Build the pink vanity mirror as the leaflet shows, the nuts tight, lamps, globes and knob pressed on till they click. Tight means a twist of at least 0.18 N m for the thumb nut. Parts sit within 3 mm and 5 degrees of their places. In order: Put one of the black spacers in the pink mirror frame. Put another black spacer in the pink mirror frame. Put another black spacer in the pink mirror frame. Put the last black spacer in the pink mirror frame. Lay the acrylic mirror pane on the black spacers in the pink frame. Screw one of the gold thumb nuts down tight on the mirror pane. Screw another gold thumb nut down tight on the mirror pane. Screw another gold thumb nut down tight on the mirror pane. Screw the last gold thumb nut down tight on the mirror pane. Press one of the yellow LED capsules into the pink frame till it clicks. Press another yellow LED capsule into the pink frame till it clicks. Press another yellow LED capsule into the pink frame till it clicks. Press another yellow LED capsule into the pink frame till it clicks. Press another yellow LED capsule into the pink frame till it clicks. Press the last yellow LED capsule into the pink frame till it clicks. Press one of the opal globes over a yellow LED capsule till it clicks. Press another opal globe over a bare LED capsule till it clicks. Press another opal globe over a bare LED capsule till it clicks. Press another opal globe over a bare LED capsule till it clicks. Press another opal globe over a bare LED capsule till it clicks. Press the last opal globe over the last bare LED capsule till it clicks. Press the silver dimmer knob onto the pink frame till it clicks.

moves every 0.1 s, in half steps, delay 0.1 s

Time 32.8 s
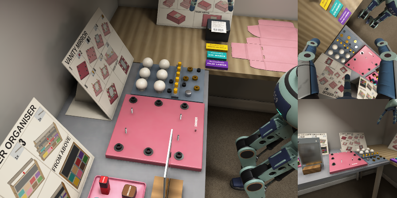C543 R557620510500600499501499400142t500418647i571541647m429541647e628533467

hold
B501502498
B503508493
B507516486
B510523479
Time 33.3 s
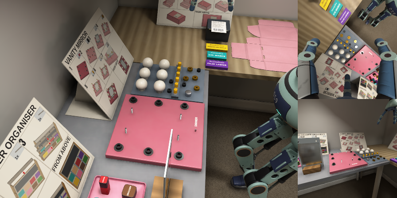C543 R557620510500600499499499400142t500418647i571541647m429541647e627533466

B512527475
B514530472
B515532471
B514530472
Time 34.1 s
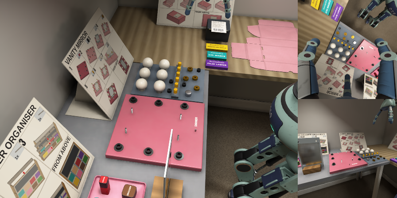C543 R553620499500600499485499401142t500418647i571541647m429541647e617533446

hold
hold
hold
hold
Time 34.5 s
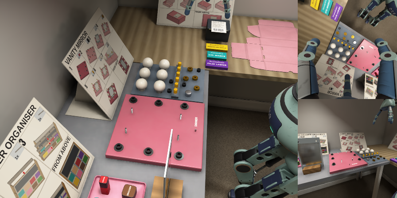C543 R553620499500600499484499401142t500418647i571541647m429541647e616533444

hold
hold
hold
hold
hold
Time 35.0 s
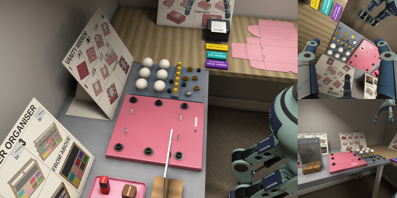C543 R553620499500600499484499401142t500418647i571541647m429541647e616533444

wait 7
R494512500500506500500t500507500i494497500m506497500
R487526500500512500500t500512500i490494500m510494500
R477542498500520500500t500511500i490494500m510494500
R472558496500526500500t500509499i491495499m509495499
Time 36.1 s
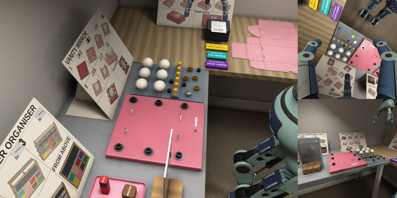C543 R552623499500600499480499402135t500424647i565538647m435538647e614534445

R465570496502528501500t500506500i491495500m509495500
R463572497502526501500t500505500i490495500m510495500
R463574497500528500500t500505500i490494500m510494500
R465574496499528502500t500507500i491495500m509495500
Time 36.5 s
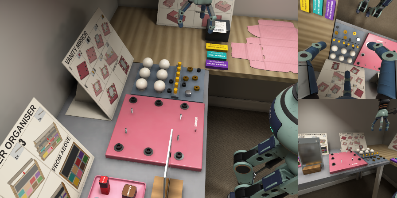C543 R545637499500600500460500408111t500434647i554531647m446531647e606537450

R467568497501528503500t500508500i496498500m504498500
R473560497502526501500t500508500i497498500m503498500
R482542498500520500500t500499500i496497500m504497500
R490528499499516502500t500510500i481489497m519489497
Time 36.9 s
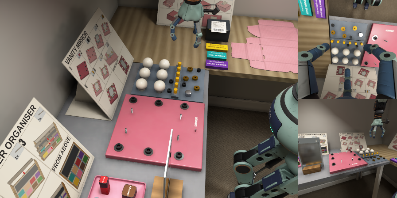C543 R538652498500600500442500418094t500443647i547527647m453527647e597543455

R496512501t500503500i500499500m500499500
Rt500503500i501500500m499500500
Rt500499500i510506501m490506501
hold
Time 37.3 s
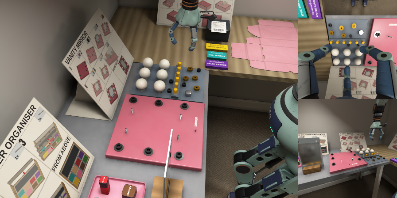C543 R536655498500600500436500423081t500448647i540523647m460523647e595544456

R502502501500502500500t500506500i494497500m506497500
R508514507500508500500t500512500i490494500m510494500
R515528516500514500500t500512500i490494500m510494500
R528548529500524500500t500512500i489494500m511494500
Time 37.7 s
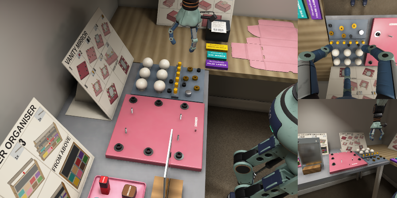C543 R537656498500600500434500424077t500452647i540523647m460523647e595544457

R540566538500530500500t500512500i489494500m511494500
R544578543500532500500t500513500i489494500m511494500
R547584547502534501500t500513500i489494500m511494500
R547586547502534501500t500507500i495497500m505497500
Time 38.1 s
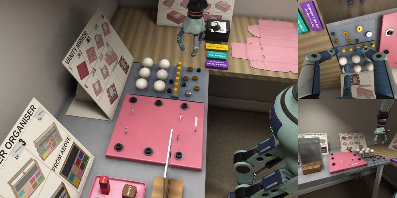C543 R545670506500600499420500440048t500468647i527516647m473516647e592548463

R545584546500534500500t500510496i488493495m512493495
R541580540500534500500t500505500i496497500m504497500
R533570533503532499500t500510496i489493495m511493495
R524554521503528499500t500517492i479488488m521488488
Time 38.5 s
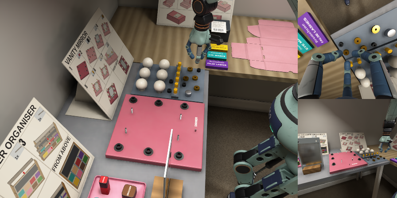C543 R554688516500600499407500462024t500479645i517510645m483510645e588557475

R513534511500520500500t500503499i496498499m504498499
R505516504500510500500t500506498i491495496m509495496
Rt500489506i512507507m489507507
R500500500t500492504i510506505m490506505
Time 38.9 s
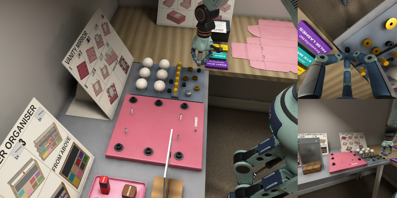C543 R558696519500600500403500477004t500488643i508504641m492504641e586562480

hold
R501500498500494500500
R502496484500468500500
R503496469500442500500
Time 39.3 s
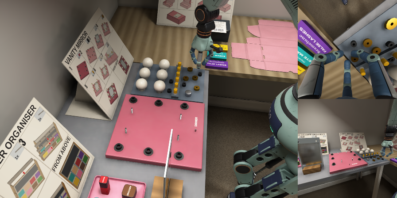C543 R558697519500600500403500475023t500480646i517510646m483509646e586562480

R502498465500430500500
R504502470500432500500
R502502484500458500500
R499500496500484500500
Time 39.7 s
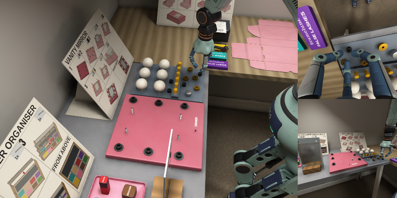C543 R559696512500600500425500433024t500480647i518510646m482510646e586559476

R500500500
hold
R500504500
R500520500
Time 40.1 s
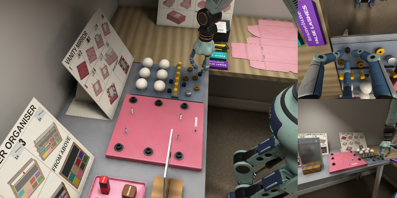C543 R559696512500600501430500428024t500480647i518510646m482510646e586559476

R500534500
R500534500
R500528500
R500520500
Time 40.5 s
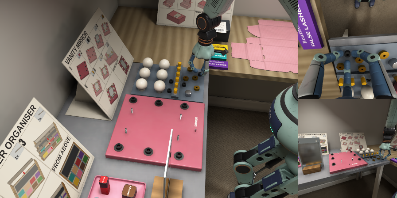C543 R559702511500600500430500428024t500480647i518510646m482510646e584563479

R500512500
R500506500
hold
hold
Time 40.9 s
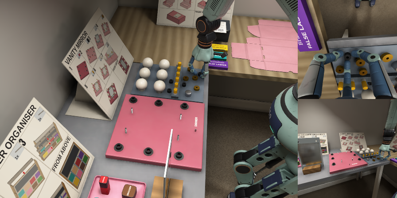C543 R559704512500600501430501428024t500480646i518510646m483510646e583565480

R500502500
R500498500t500504501i497499501m503498501
Rt500504500
R500498500t500505500i496498500m504498500
Rt500506500i495497500m505497500
Rt500505500i495497500m505497500
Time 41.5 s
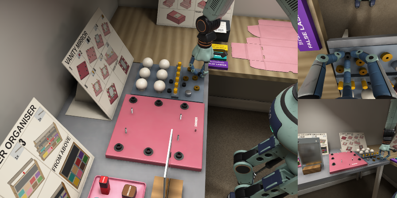C543 R559704512500600500430500428017t500484647i515509647m485508647e583564479

Rt500503500i498499500m505497500
Rt500503498i495497497m505498497
Rt500506496i491495494m508495494
Rt500508495i489494493m510495493
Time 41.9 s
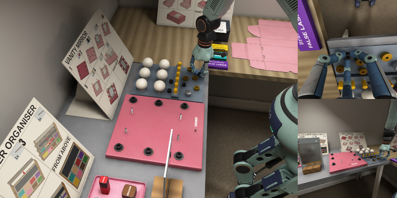C543 R559704512500600500430500428013t500486647i514508647m487507647e583564479

Rt500506497i492495496m508496496
hold
hold
R498484499i492495496
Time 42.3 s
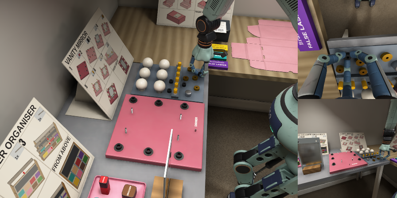C543 R559704512500600500430500428012t500487646i513508647m488507646e583564479

R496466494
R476456479
R455454460
R437460446498498499500
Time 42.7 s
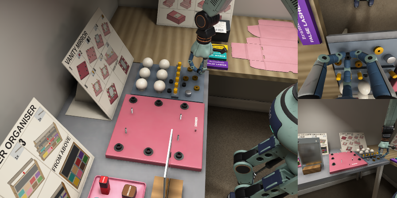C543 R555697508500600501430500428012t500487646i513508647m488507647e584560476

R425468435
R424476433500498500500
R422480432t500506497i490494495m508496496
R422486432499498502500t500507497m509496495
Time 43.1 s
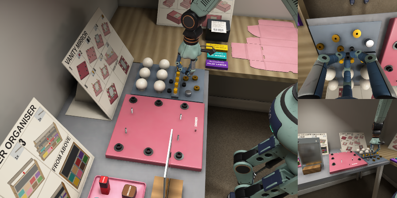C543 R539690495500600501431501427012t500487646i513508647m488507646e581557465

R419490431i489494494
R420492431497496501500m510495495
R420492431t500508496
R422494432500498500500i489493494m510495495
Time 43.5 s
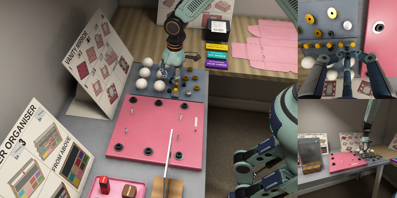C543 R522688480500600500433500426012t500487646i513507646m488507646e575559457

R421496429500498500500
R422500432499498502500
R422500432499498502500
R420502431
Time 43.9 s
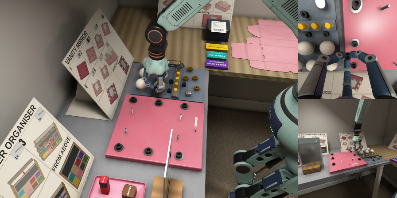C543 R505687465500600500434501425012t500487646i513507646m488507646e568565450

R422506432499498502500
R427510436499496502500
R438512446
R458512464
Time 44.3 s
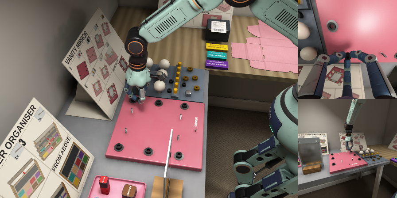C543 R488688451501600500436501424012t500487646i513507646m488507646e559575443

R476512479
R490508492
R496504499499498502500
R500500500
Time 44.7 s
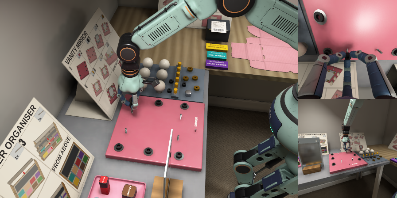C543 R483691446500600500436500423012t500487646i513507646m488507646e556580440

hold
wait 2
R499502502
R499504504
R499508504
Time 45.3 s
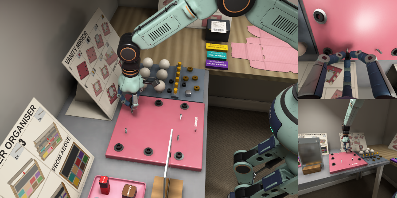C543 R483691447500600500436500423012t500487646i513507646m488507646e556580440

R499510502
R500512500
R500512500
R500512500
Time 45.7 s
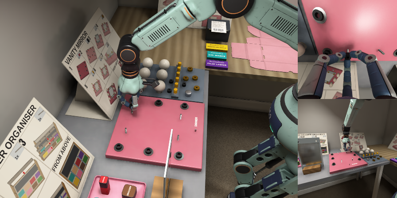C543 R483693447500600500436500423012t500487646i513507646m488507646e555582440

R500512500
R500510500
R500510500
R500512500
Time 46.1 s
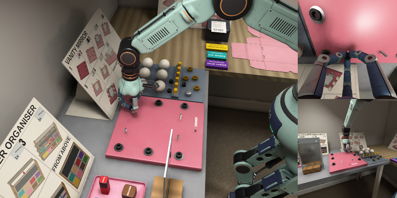C543 R483695447500600500436500423012t500487646i513507646m488507646e554583440

R500512500i488493493m511496494
R500512500
R500512500
R500512500
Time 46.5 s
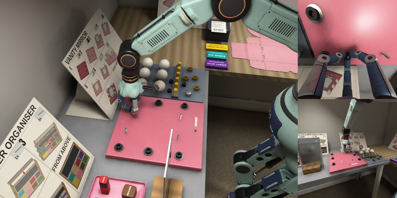C543 R483698447500600500436500423012t500487646i513507646m488507646e554585440

R500510500
R500508500
hold
hold
